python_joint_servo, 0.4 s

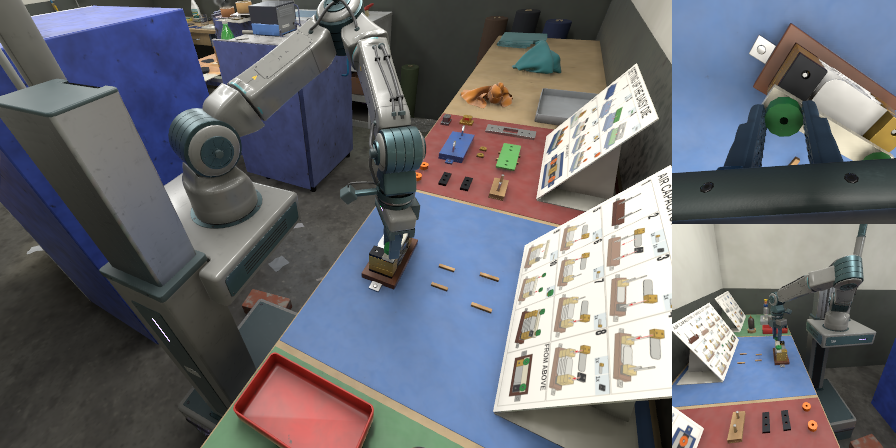R joints 25 64 -80 127 74 66 89, 103 -390 99, 0 0 -100, 83 56 0, 29. Torso joints 562. Base. Camera -372 -514 588, 67 35 -66, 42 -90 -5
arm.servo_j([0.439, 1.115, -1.389, 2.224, 1.297, 1.159, 1.558])
arm.gripper.move(0.029)
torso.move(0.562)
base.move(0.000, 0.000, 0.000)

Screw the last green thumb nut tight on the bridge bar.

arm.servo_j([0.426, 1.165, -1.421, 2.223, 1.323, 1.209, 2.053])
arm.gripper.move(0.014)
